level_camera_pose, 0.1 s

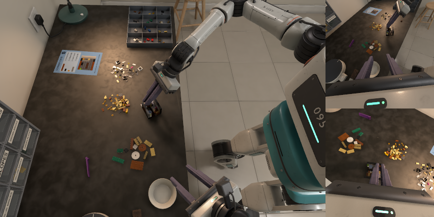R -36 730 422, -49 83 -27, -48 0 88, 7. L 84 620 104, -42 71 57, 80 0 60, 50. Camera 1543, 4 88 47, 100 -4 0
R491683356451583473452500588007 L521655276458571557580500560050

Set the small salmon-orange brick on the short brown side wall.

R491684356451583473452500588022
